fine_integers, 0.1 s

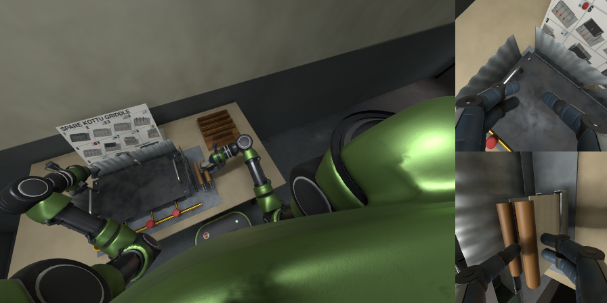R 392 -39 134, 0 63 -78, -1 -78 -63, 26, tips 0 -22 145, 12 21 147, -12 21 146. L 481 415 257, 32 30 -90, 57 -82 -7, 30, tips 0 24 145, 12 -23 147, -12 -23 147. Base. Camera 93 -25 845, 44 -19 -88, -39 -92 0
39231,-3858,13365,-24624,80,48,2636,0,-2244,14530,1151,2101,14653,-1152,2103,14619,48110,41465,25690,-27502,-8449,-6046,2991,0,2421,14537,1152,-2293,14676,-1151,-2267,14681,0,0,0

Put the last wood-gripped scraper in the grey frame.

39251,-4380,14014,-24623,79,45,2809,0,-2260,14526,1151,2128,14648,-1152,2156,14616,48104,41472,25696,-27498,-8447,-6047,3000,0,2459,14567,1151,-2307,14697,-1151,-2299,14689,2,-10,-4
